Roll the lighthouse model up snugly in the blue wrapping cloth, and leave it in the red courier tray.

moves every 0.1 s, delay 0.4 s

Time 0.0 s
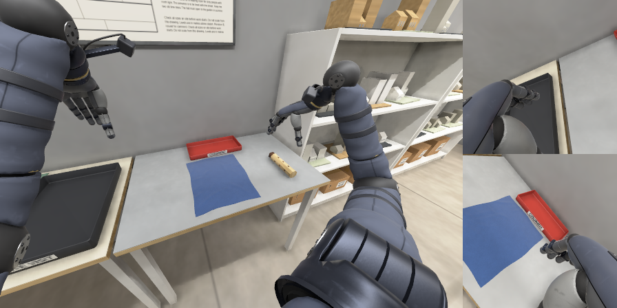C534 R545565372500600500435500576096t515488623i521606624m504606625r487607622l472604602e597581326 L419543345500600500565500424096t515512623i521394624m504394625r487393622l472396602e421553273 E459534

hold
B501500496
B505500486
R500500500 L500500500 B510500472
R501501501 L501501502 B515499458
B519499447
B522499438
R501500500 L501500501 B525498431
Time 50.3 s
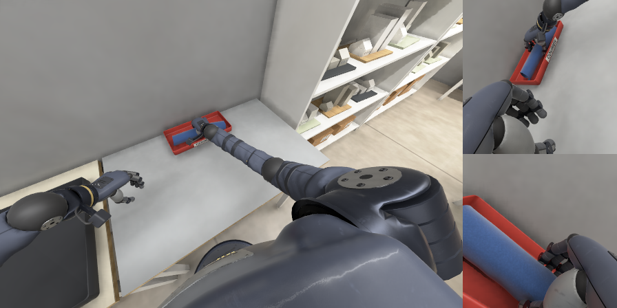C554 R453658403480591537448458575044t519514625i521574626m504572625r488571622l472568610e537617316 L420625301503599510473510404030t515476624i521430626m504431625r488430622l472428609e368575206 E471554

Rt498529494i500487498m500495499r500499499l500503500
R500500500t496510499i500501500m500506500r500509500l500512501
R500499500t496494500i500513500m500515500r500516500l499520500
R500498501t496489499i500514499m500516499r500517500l500519498
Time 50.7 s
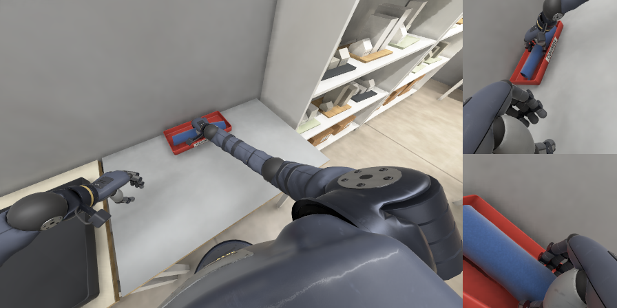C554 R453658403480591537448458575044t520513625i521574626m504572625r488571622l472568610e537617316 L420625301503599510473510404030t515476624i521430626m504431625r488430622l472428609e368575206 E471554

R500496500t498486499i500513499
R501495499t498489499i500505499m500504500
R502486498t499495500i500501500e508497504
R504474497t500501500
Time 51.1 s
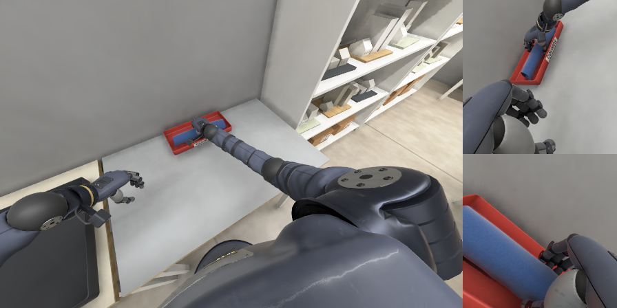C554 R453658403480591537449459575054t516514625i521582626m504583625r488583622l472585610e537618316 L420625301503599510473510404030t515476624i521430626m504431625r488430622l472428609e368575206 E471554

R509463493
R515457487
R523459480
R530467474
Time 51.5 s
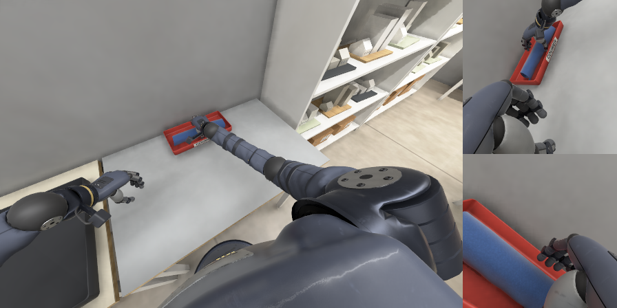C554 R454653402480591537449458575074t514501624i521590625m504590625r487590622l472592608e539617317 L420625301503599510473510404030t515476624i521430626m504431625r488430622l472428609e368575206 E471554

R535473471
R536476471e542498493
R531480475
R524486480
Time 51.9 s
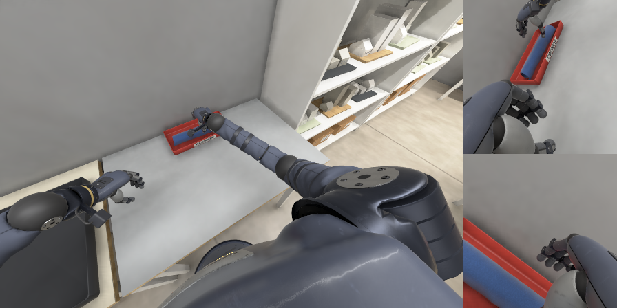C554 R463635394480591537449458575071t515504624i521590625m504590625r487590622l472592608e553617317 L420625301503599510473510404030t515476624i521430626m504431625r488430622l472428609e368575206 E471554

R513492488
R505497496
hold
hold
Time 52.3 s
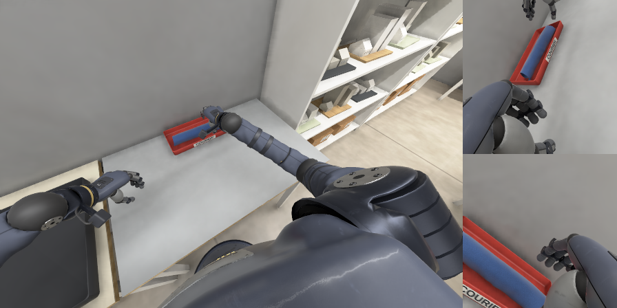C554 R475627385480591537449458575071t515504624i521590625m504590625r487590622l472592608e565617315 L420625301503599510473510404030t515476624i521430626m504431625r488430622l472428609e368575206 E471554

hold
hold
hold
hold
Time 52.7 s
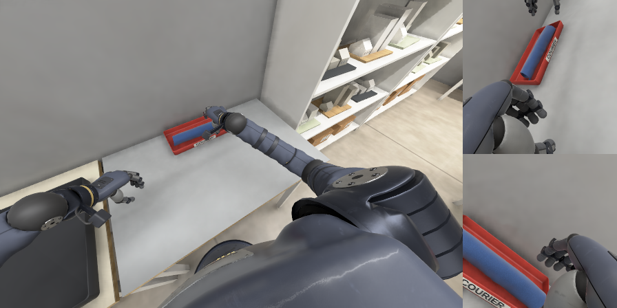C554 R477625383480591537449458575071t515504624i521590625m504590625r487590622l472592608e570616314 L420625301503599510473510404030t515476624i521430626m504431625r488430622l472428609e368575206 E471554

hold
hold
hold
hold
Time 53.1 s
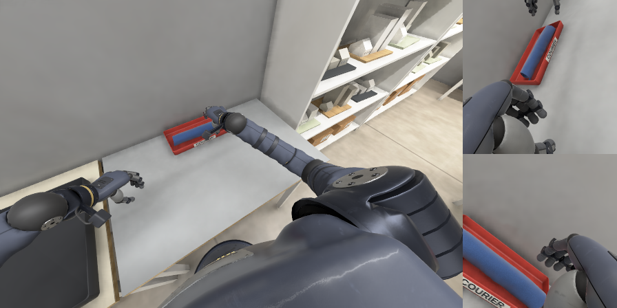C554 R477626383480591537449458575071t515504624i521590625m504590625r487590622l472592608e569616314 L420625301503599510473510404030t515476624i521430626m504431625r488430622l472428609e368575206 E471554

hold
hold
hold
hold
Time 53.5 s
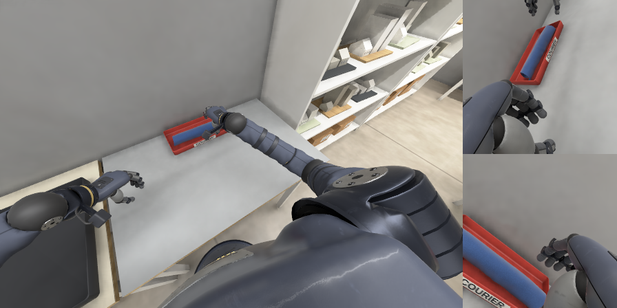C554 R477626383480591537449458575071t515504624i521590625m504590625r487590622l472592608e569616314 L420625301503599510473510404030t515476624i521430626m504431625r488430622l472428609e368575206 E471554

done
